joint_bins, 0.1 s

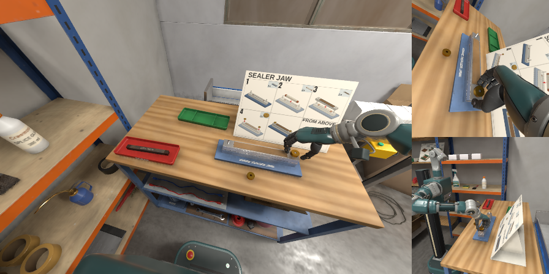R joints 109 73 -117 102 120 -53 -48, 496 -258 84, 0 0 -100, 42 91 0, 39, tips 15 20 125, 21 74 125, 4 74 126, -13 74 122, -27 76 109. Torso joints 600. Base. Camera 129 12 519, 65 14 -75, 21 -98 0

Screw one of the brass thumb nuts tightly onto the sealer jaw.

122 115 132 110 141 101 87 105 128 128 128 128 128 128 128 128 128 128 128 128 128 128 128 128 128 128 128
